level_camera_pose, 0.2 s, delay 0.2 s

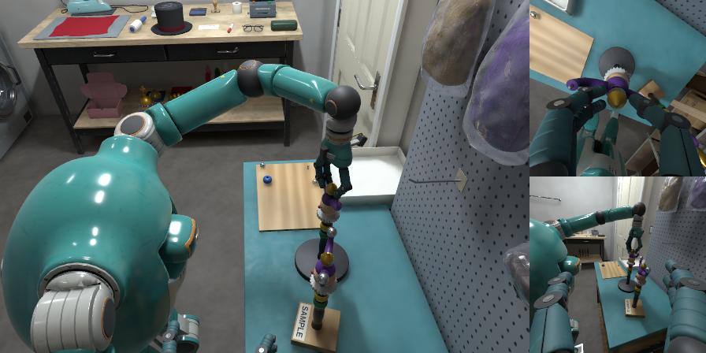R -72 523 254, 26 7 96, 96 -13 -25, 126, tips 0 -75 146, 12 74 147, -12 74 147. L 158 628 686, 1 100 -1, 44 -1 -90, 31, tips 0 25 145, 12 -24 147, -12 -24 147. Base. Camera 934, -1 65 76, 100 1 0
R482631313526507596596487475126t500500500i500500500m500500500 L540657421501600499544499410031t500500500i500500500m500500500 B500500500

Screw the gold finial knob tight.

L540657422501600500598499478032m500499500
